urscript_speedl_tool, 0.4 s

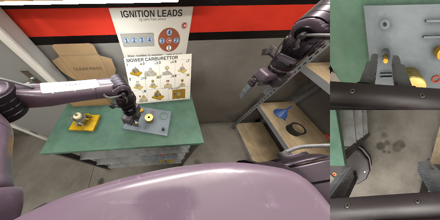R 403 364 343, 0 100 0, 98 0 18, 110. L -175 577 312, 0 100 0, 28 0 96, 24. Base. Camera 630, 0 82 57, 100 0 0

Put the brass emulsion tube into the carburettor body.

speedl(in_tool([0.000, 0.000, 0.000, 0.00, 0.00, 0.00]), a=5) # right
rq_move(0) # right
speedl(in_tool([0.000, 0.001, 0.008, 0.01, 0.00, 0.00]), a=5) # left
rq_move(255) # left
set_base([0.000, 0.000, 0.000])
